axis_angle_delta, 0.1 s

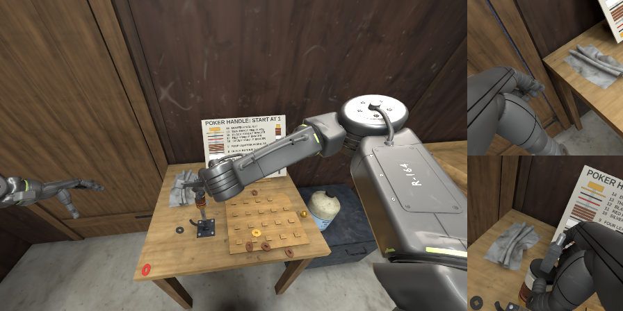R 464 28 234, 8 39 -92, 99 -11 4, 14, tips 15 21 89, 14 57 92, 6 37 56, -8 35 50, -18 34 45. L 521 371 201, -9 -33 -94, -97 26 0, 81, tips 13 10 103, 18 -89 104, 3 -90 105, -11 -90 102, -24 -88 86. Base. Camera 137 -16 621, 77 -16 -62, -21 -98 0

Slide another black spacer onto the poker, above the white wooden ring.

right position: -0.1 -0.3 -0.1; rotation: -0.48 0.30 -0.82 0.1; gripper: 1.8; thumb: -0.2 -0.5 0.1; index: -0.1 0.4 0.0; middle: 0.0 0.0 0.1; ring: 0.0 0.0 0.1; little: 0.0 0.0 0.0
left position: 0.0 0.0 0.0
base: 0.0 0.0 0.0
